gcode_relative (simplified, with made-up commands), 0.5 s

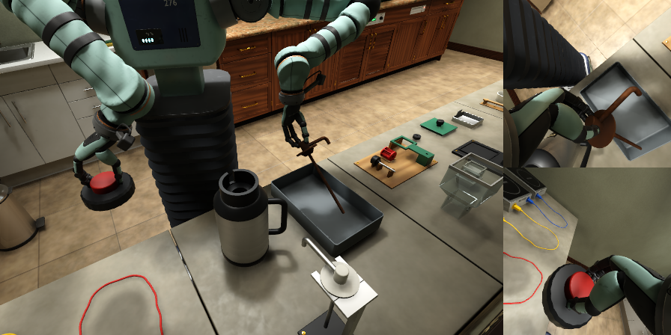R 448 -92 1088, 0 -1 -100, 7 -100 1, 44, tips 18 11 105, 18 69 105, 3 66 105. L 260 359 1021, 58 39 -72, 54 48 69, 15, tips 12 -25 104, 17 -53 105, 3 -53 105. Base. Camera 890 205 1453, -78 1 -63, 5 100 -5

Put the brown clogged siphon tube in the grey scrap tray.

T1 G91 G1 X0.0 Y0.0 Z0.0 A0.0 B0.0 C0.0 S29.2
T2 G91 G1 X-15.8 Y18.6 Z-40.3 A5.1 B-1.3 C-7.3 S0.6
